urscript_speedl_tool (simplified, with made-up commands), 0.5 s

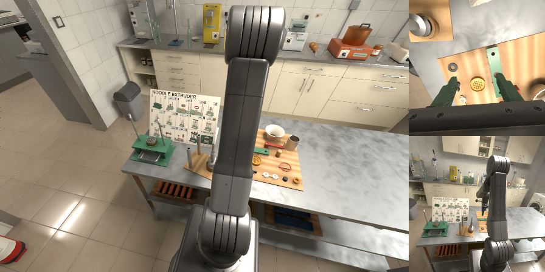R 197 585 593, -1 100 1, 41 0 91, 69. Base. Head 13 45. Camera 762, 0 71 71, 100 0 0

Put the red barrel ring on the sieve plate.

speedl(in_tool([-0.272, 0.019, 0.082, 0.00, 0.01, -0.18]), a=5)
rq_move(95)
set_base([0.000, 0.000, 0.000])
set_head([0.00, 0.00])
